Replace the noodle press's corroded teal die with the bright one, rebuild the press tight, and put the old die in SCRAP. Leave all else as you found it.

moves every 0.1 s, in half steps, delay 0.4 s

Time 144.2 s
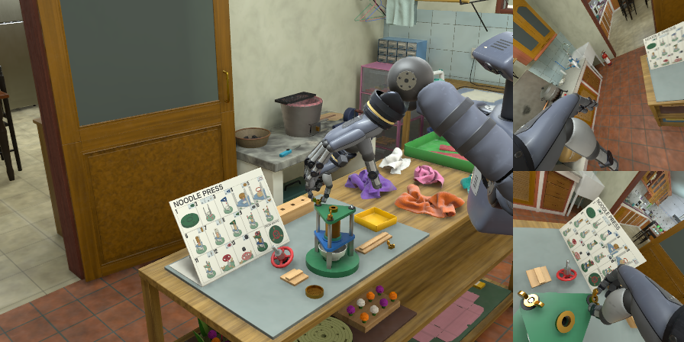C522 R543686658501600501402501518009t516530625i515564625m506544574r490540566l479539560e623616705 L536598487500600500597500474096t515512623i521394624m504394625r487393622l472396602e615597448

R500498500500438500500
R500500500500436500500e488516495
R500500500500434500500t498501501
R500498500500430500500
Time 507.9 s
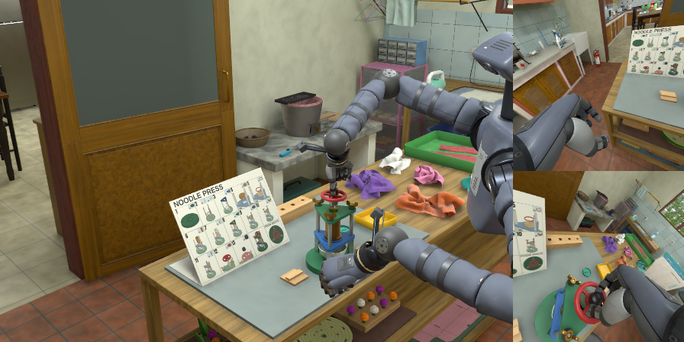C522 R553673646500600501524499597012t515528624i515566626m507545563r490543556l478542551e597598676 L541684530504591542600500491015t515474624i515432625m507457574r490460566l478461559e618645447

R500500503500484500500i500501500m500498507r500498506l501498505
R500500503499440499500m500498507r500498505l500498504
R500500500499404499500l500499503e539476541
R503500500500392500500r500500502l501498503
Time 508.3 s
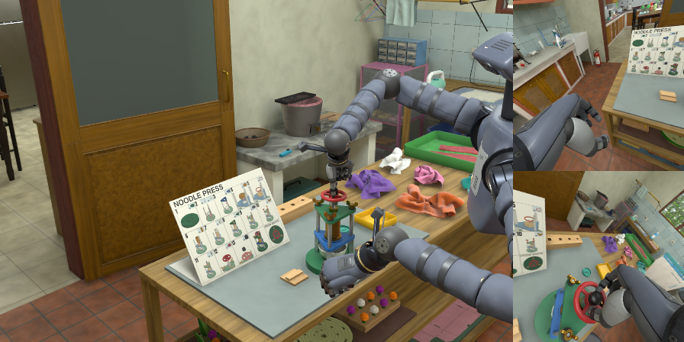C522 R554673646500600501523499597018t514525624i515569626m507545563r490543556l478542551e597598676 L541684530504591542600500491015t515474624i515432625m507457574r490460566l478461559e618645447

R503500500500390500500m500500502r500500502l501499503
R501500501500390500500t501499500m500500502r500500502e571494568
R500500500500390500500r500500502
R500500500499390499500m500501502r500500502l500500501e585510569
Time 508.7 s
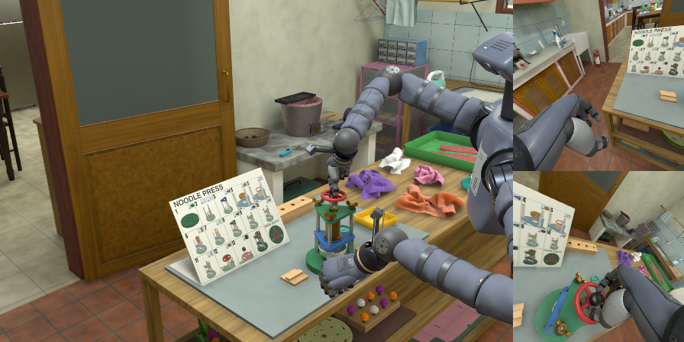C522 R553673646500600500483500598017t514524624i515570626m507542571r490540562l478539555e602595681 L541684530504591542600500491015t515474624i515432625m507457574r490460566l478461559e618645447

R501500501499396499500r500500502
R501498501499410501500l500501501
R500500500499422501500e543496521
R499500501499430499500
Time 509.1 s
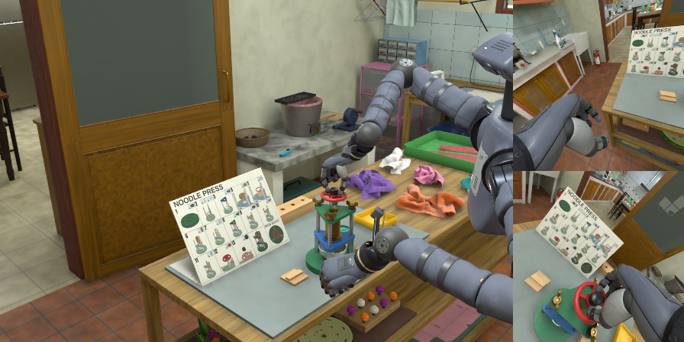C522 R553673646500600501415500552018t515524624i515570626m507542572r490540564l479538558e617594695 L541684530504591542600500491015t515474624i515432625m507457574r490460566l478461559e618645447

R499498501499438499500
R497500500499442501500e511520512
R499500501499442501500e506540516 Le501508501
R500500503500440500500
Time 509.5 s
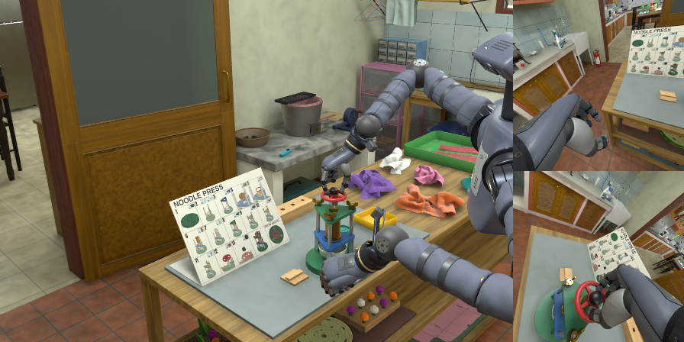C522 R554673646500600501401500484018t515523624i515570626m507543574r490540566l479539559e630596704 L541684531504591542600500491015t515474624i515432625m507457574r490460566l478461559e618645447

R500500503500438500500
R500500500500434500500
R501500499500428500500
R501500499500414500500e452534482
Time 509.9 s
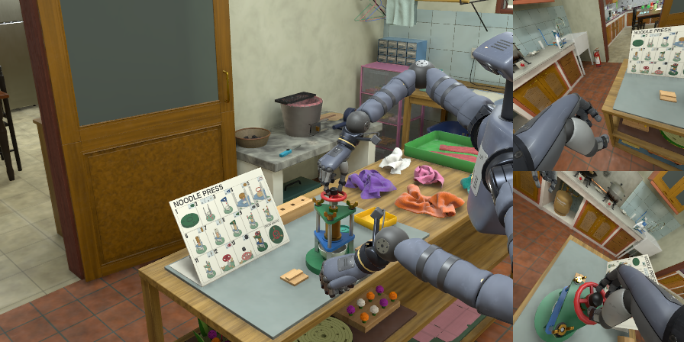C522 R554673646500600500419500442018t515523624i515570626m507543574r490540566l479539559e633599706 L541684530504591542600500491015t515474624i515432625m507457574r490460566l478461559e618645448

R500502500500400500500
R499502499500394500500e422520454
R499500499501390499500
R499498499501388499500e419504433
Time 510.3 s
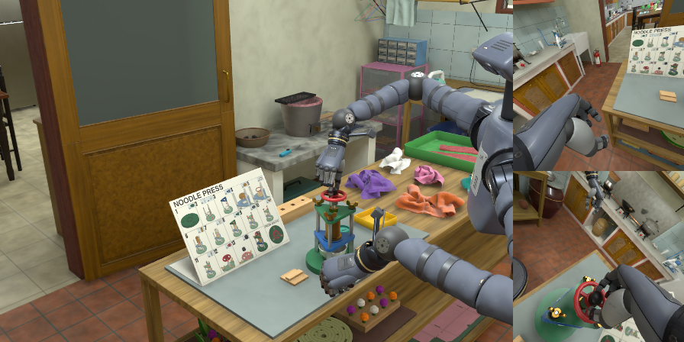C522 R554673646500600501457501410018t515523624i515570626m507543574r490540566l479539559e629609707 L541684530504591542600500491015t515474624i515432625m507457574r490460566l478461559e618646448

R500500500501388499500
R501500501503390500500e437498433
R501500501503398500500
R501500501503436500500
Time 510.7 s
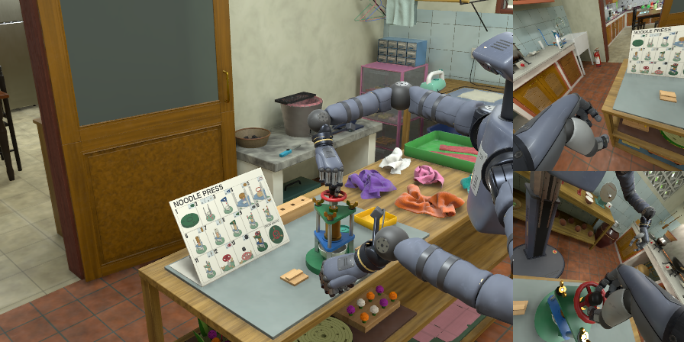C522 R554673646500600500534500406018t515523624i515570626m507543574r490540566l479539559e613614698 L541684530504591542600500491015t515474624i515432625m507457574r490460566l478461559e618646448

R499500501503478500500
R500500503
hold
R501500501500500500500
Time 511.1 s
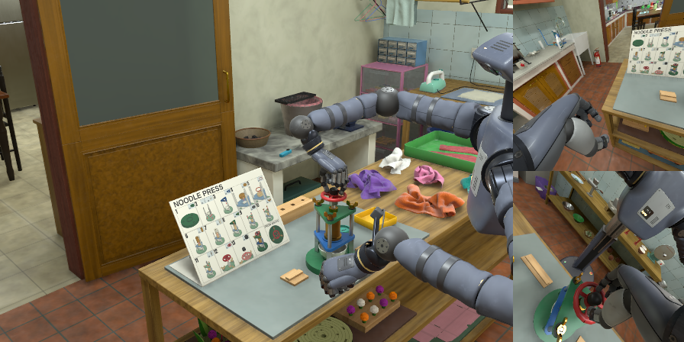C522 R554673646500600500592500461018t515523624i515570626m507543574r490540566l479539559e599615684 L541684530504591542600500491015t515474624i515432625m507457574r490460566l478461559e618646448

R500500500
Rt500504500i500494500
hold
Rt499504500i500494499
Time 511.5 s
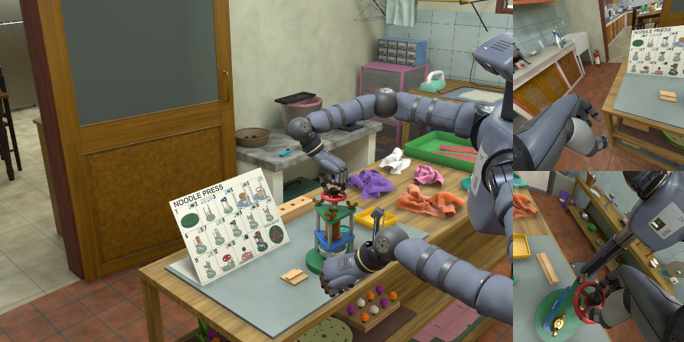C522 R554673646500600500595500470018t515523624i515570626m507543574r490540566l479539559e598615682 L541684530504591542600500491015t515474624i515432625m507457574r490460566l478461559e618646448

Rt500504500i500498499
Rt500501500
Rt501503499i501494499
Rt501508498i502489498m500500497r500500497l500500498
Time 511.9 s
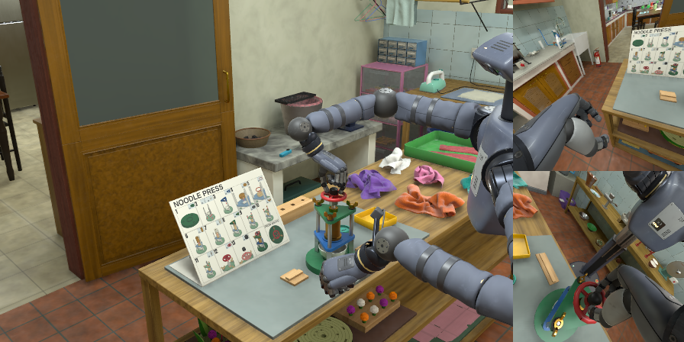C522 R554673646500600500595500470014t515526624i515566626m507543574r490540566l479539559e598615682 L541684530504591542600500491015t515474624i515432625m507457574r490460566l478461559e618646448

Rt501512497i502485496l501500497
R501500501500524500500m500500497r500500497e512494513
R501502501501570501500t501512497m500500497r500500497l501501498
R501502501501600501500m500500497r500500497l501501498e550504560
R500502503499608501500m500500497r500500497l500500498e565502568
R500502503499610501500m500500497r500500497l500500498e574496568
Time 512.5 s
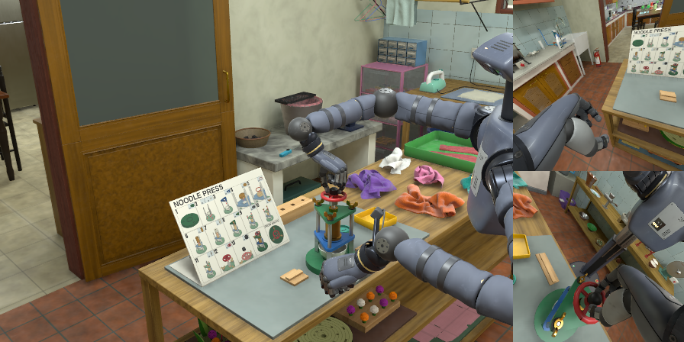C522 R554673646500600500595500470011t515528624i515564625m507543572r490540564l479539557e598615682 L541684530504591542600500491015t515474624i515432625m507457574r490460566l478461559e618646448

R501502501499612501500
R501502501499610501500m500500497r500501497l500501498e583484557
R501502501499608501500
R501502501499598501500
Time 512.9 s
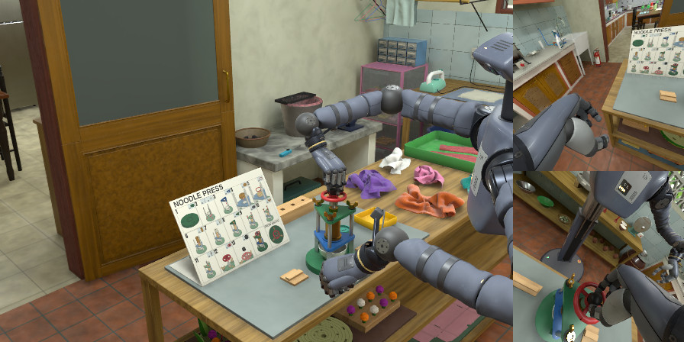C522 R554673646500600501557501418010t515528624i515564625m507543568r490540561l479540555e607615693 L541684530504591542600500491015t515474624i515432625m507457574r490460566l478461559e618646448

R501502501499582501500m500501498r499501499l500501499e548466518
R501502501499572501500
R501500501500568500500e520442496
R503500500500562500500r500502499
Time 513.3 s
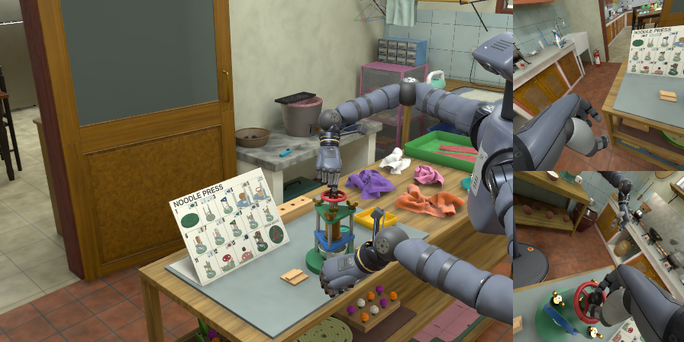C522 R553674646500600501478501402010t515528624i515564625m507543565r490541557l479541552e624611705 L541684530504591542600500491015t515474624i515432625m507457574r490460566l478461559e618646448

R503502500501556501500e503464492
R503502500500554500500e500502500
R503502500500558500500e499528508
R503502500500570500500e487548506
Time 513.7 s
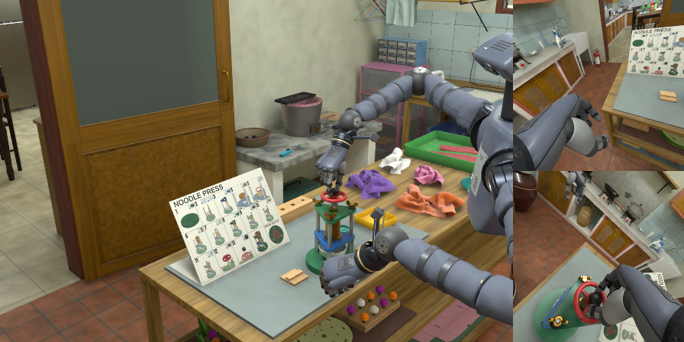C522 R553674646500600500428500431011t515529624i515564625m507544563r490541557l478542551e632602707 L541684530504591542600500491015t515474624i515432625m507457574r490460566l478461559e618646448

R503502500503580500500
R501502499503590500500
R501502499500602500500
R501502499500608500500e416492444
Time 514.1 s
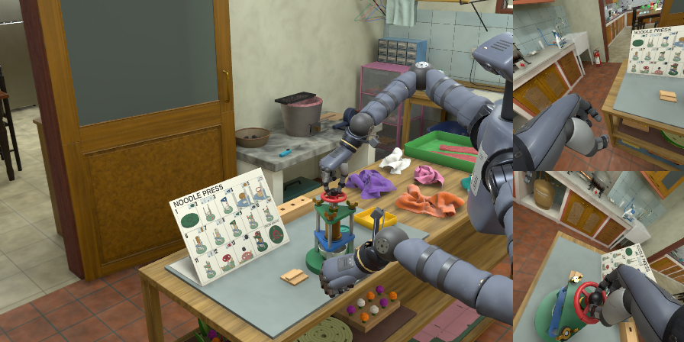C522 R554674646500600500406500467011t515529624i515564625m507544563r490543556l478542551e633600707 L541684530504591542600500491015t515474624i515432625m507457574r490460566l478461559e618646448

R501502499503610500500
R500502500503612500500e415500428
R500502500501612499500
R501502499501610499500e436488425
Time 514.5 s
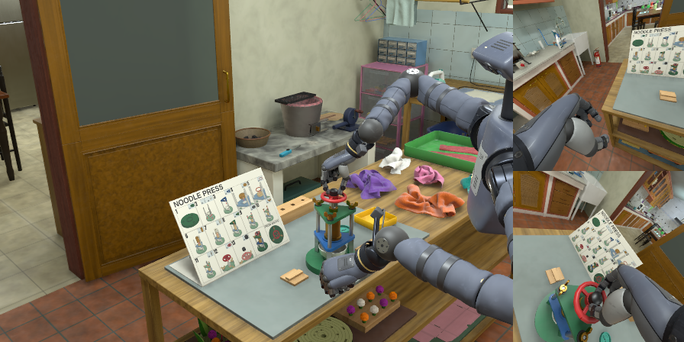C522 R554674646500600499410501544010t515529624i515564625m507544563r490543556l478542551e618604699 L541684530504591542600500491015t515474624i515432625m507457574r490460566l478461559e618645448

R501502499501610499500e448460420
R500500497501586499500e466464437
R500500497501540499500
R500500500
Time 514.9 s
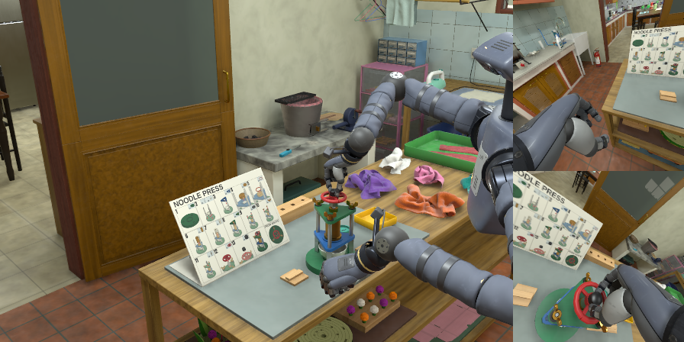C522 R554674646499600499463500593011t515529624i515564625m507544563r490543556l478542551e605604688 L541684530504591542600500491015t515474624i515432625m507457574r490460566l478461559e618646448

hold
hold
R500500500500500500500t501506499i501493499
Rt500501500i500501500
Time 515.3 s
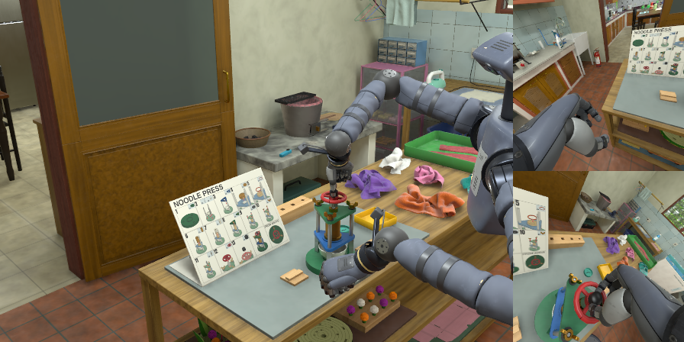C522 R554675646500600501522499598010t515529624i515564625m507544563r490543556l478542551e598598676 L541684530504591542600500491015t515474624i515432625m507457574r490460566l478461559e618646448

Rt500499500i500501500
Rt500497500i500502500
Rt500496500i500503500
hold
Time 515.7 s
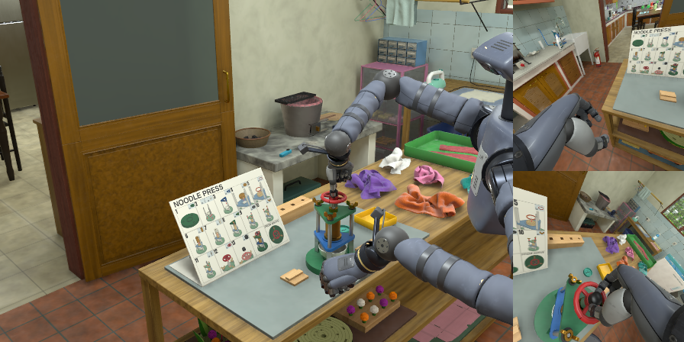C522 R554675646500600501522499598011t515529624i515564625m507544563r490543556l478542551e597598676 L541684530504591542600500491015t515474624i515432625m507457574r490460566l478461559e618646448

Rt500499500i500503500m500499503r500499502l500499501
Rm500499506r500497503l500500503
Rm499499508r500499505l500499503
Rt500499500m499500506r500499503l501497504
R500500500500476500500m499500505r500500502l501498505e508488506
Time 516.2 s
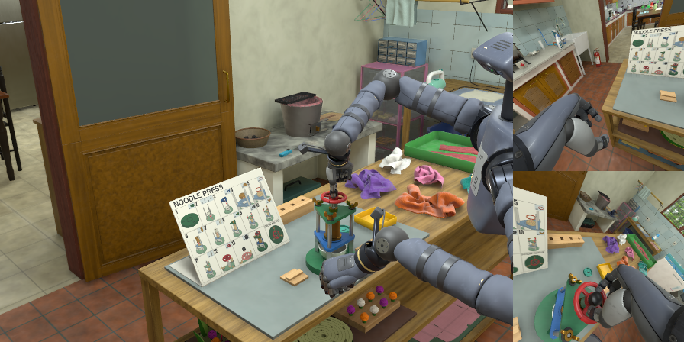C522 R554675646500600500522500598017t515524624i515568626m507544563r490543556l478542551e597599676 L541684530504591542600500491015t515474624i515432625m507457574r490460566l478461559e618646448

R500500500500430500500m500500502r500500502
R501498501500400500500m500500502r500500502e541476544
R503498500500392500500m500501502r500500502l500500502
R501498501500392500500r500500502e561488563
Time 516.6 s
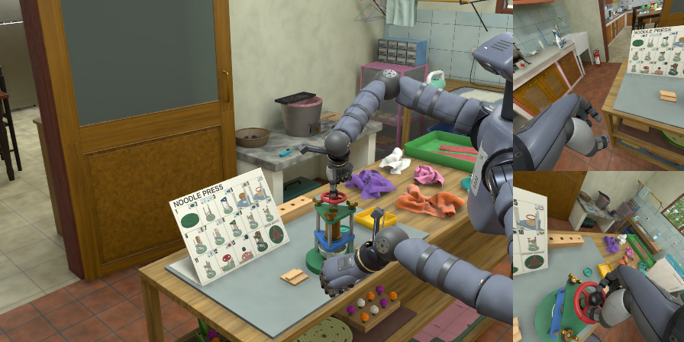C522 R554675646500600500519500598018t515524624i515570626m506543571r490541561l478539556e597599676 L541684530504591542600500491015t515474624i515432625m507457574r490460566l478461559e618646448

R500500500500390500500r500500502
R500500500500390500500r500500502e581504570
R500500500500392500500
R500500500500400500500r500499501e575514554
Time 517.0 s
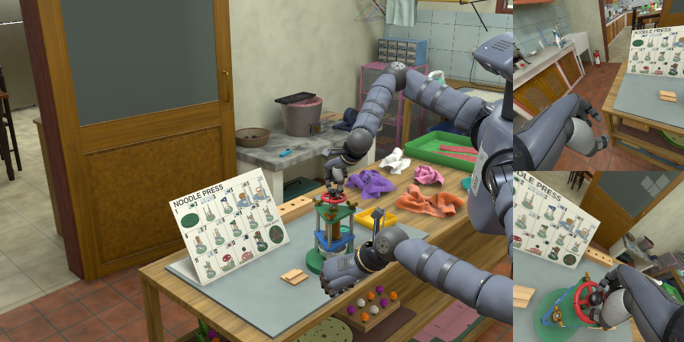C522 R554675646500600500448500585018t515524624i515570626m506543574r490541563l478539559e605594685 L541684530504591542600500491015t515474624i515432625m507457574r490460566l478461559e618646448

R501500501497414500500
R501500501499424499500e539488516
R499500501500430500500
R497498500499440501500
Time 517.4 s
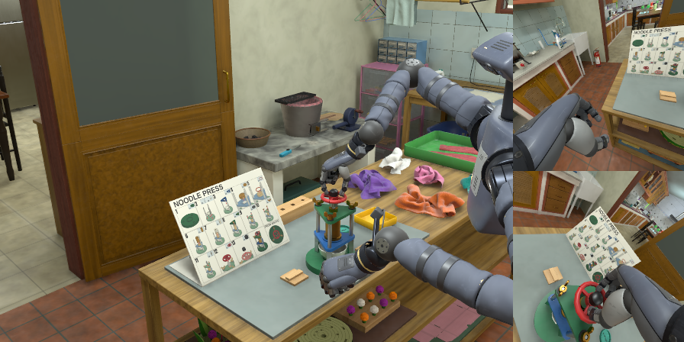C522 R554675646500600501402500519019t515524624i515570626m506544574r490541565l478539560e622595699 L541684530504591542600500491015t515474624i515432625m507457574r490460566l478461559e618646448

R497498500499446501500e510532515
R497498503500444500500e510556523
R501502504500440500500
R501502501500438500500
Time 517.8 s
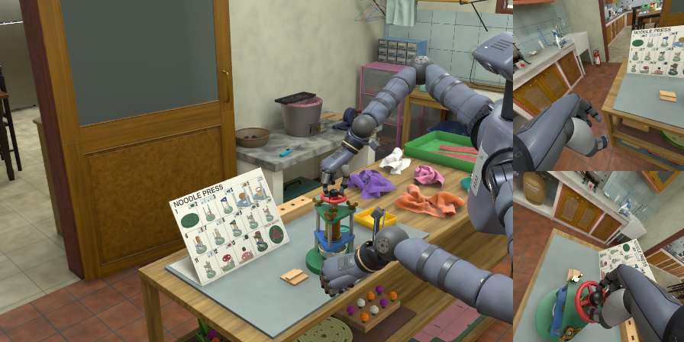C522 R554675646500600501407501463019t515524624i515570626m506544574r490540566l478539560e631594704 L541684530504591542600500491015t515474624i515432625m507457574r490460566l478461559e618645448

R500500500500434500500
R499500499500428500500
R500500497500414500500
R501500499500400500500e433528466
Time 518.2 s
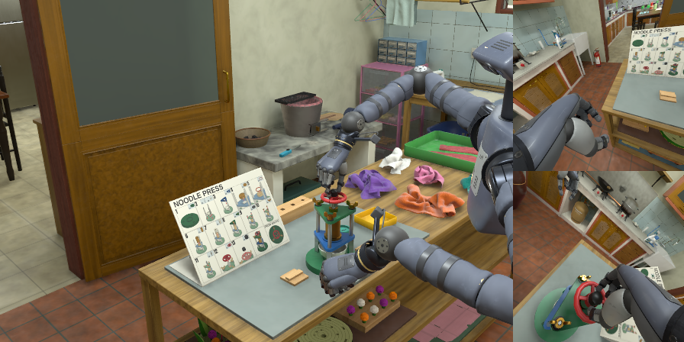C522 R554675646500600500431500427019t515524624i515570626m506544574r490540566l478539560e632603707 L541684531504591542600500491015t515474624i515432625m507457574r490460566l478461559e618645448

R500500500500392500500
R500500500500390500500e416510441
R500502500501390499500
R500500500503390500500e424498429
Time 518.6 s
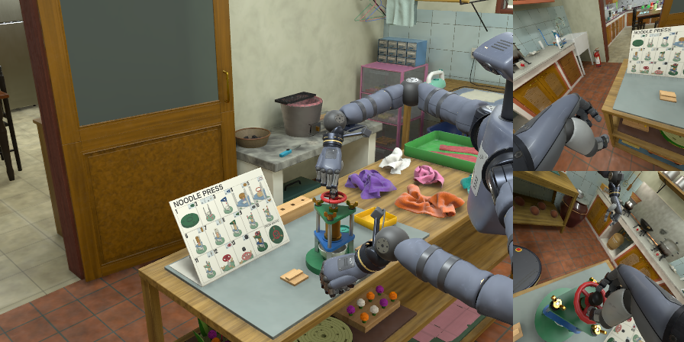C522 R554675646500600500485500401019t515524624i515570626m506544574r490540566l478539560e625612706 L541684530504591542600500491015t515474624i515432625m507457574r490460566l478461559e618645448

R500502500503390500500
R499500501503400500500
R501500501503440500500
Re492488488
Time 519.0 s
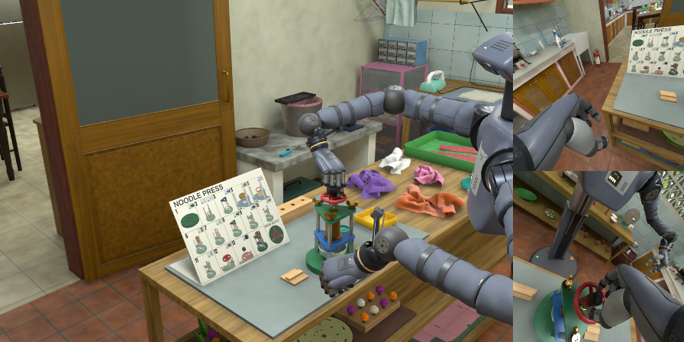C522 R554675646500600499563499422019t515524624i515570626m506544574r490540566l478539560e608616694 L541684530504591542600500491015t515474624i515432625m507457574r490460566l478461559e618646448

hold
R500500503
Rt500505500i500494500
hold
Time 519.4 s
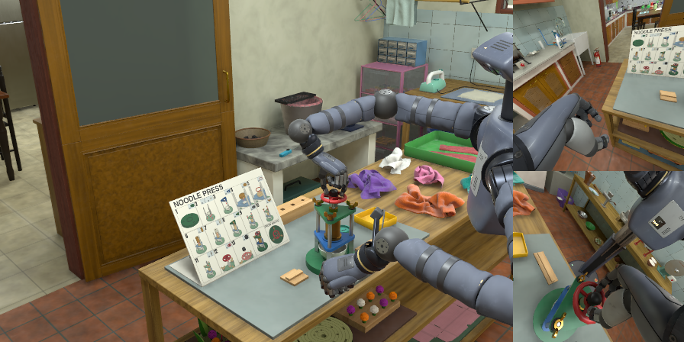C522 R554675646500600499595500469019t515524624i515570626m506544574r490540566l478539560e598616683 L541684530504591542600500491015t515474624i515432625m507457574r490460566l478461559e618646448

Ri500493499
Rt500499500
Rt500504499i501493498m500500499l501500499
Rt500510497i501490497m500500497r500501498l501500498
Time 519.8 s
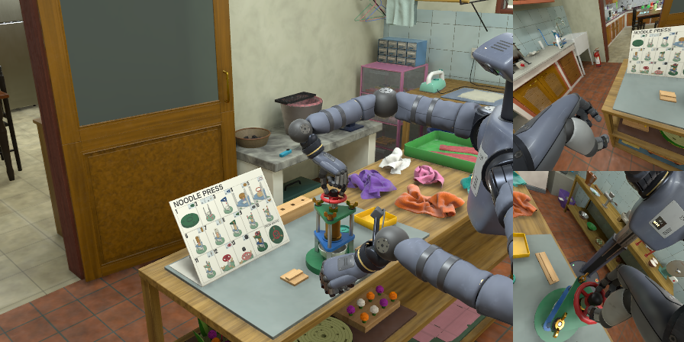C522 R554675646500600500595500469015t515526624i515568626m506544574r490540566l478539560e598614682 L541684530504591542600500491015t515474624i515432625m507457574r490460566l478461559e618646448

R500500500500510500500t501514496i502487496r500500497l501500497
R500500500500550500500t501513497m500500497r500500497
R500500503500590500500m500500497r500500497l501500497e544502552
R500500503499606501500m500500497r500500497
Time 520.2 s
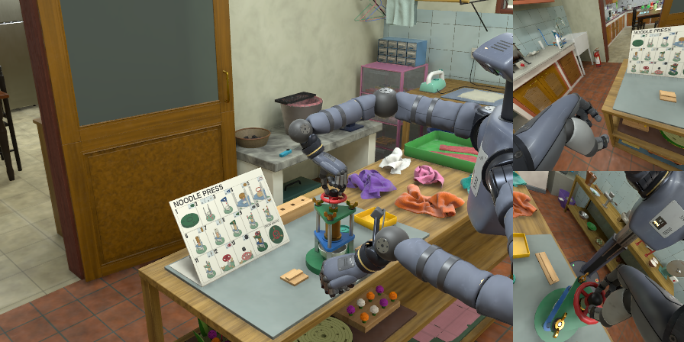C522 R554675646500600500595500469012t515527624i515564625m506544574r490540566l479539559e598614682 L541684530504591542600500491015t515474624i515432625m507457574r490460566l478461559e618646448

R501500501499610501500t501511497m500500497r500500497l500500498
R501500501500610500500m500500497r500500497l500500498e577494566
R501500501500610500500
R501500501500608503500m500500497r500501498l500501498e579480550
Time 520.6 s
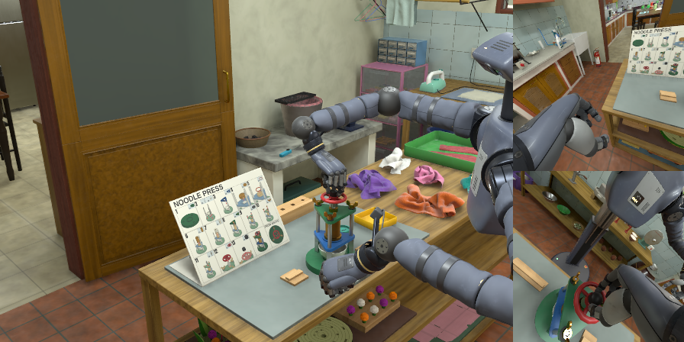C522 R554675646500600501571501430010t515529624i515564625m506544570r490540562l479539556e603615688 L541684530504591542600500491015t515474624i515432625m507457574r490460566l478461559e618646448

R501500501500602503500
R501500501499588501500m500500497r499501498e554458522
R501500501499574501500
R501500501501568501500m500501498r500501499l500501499e523446499
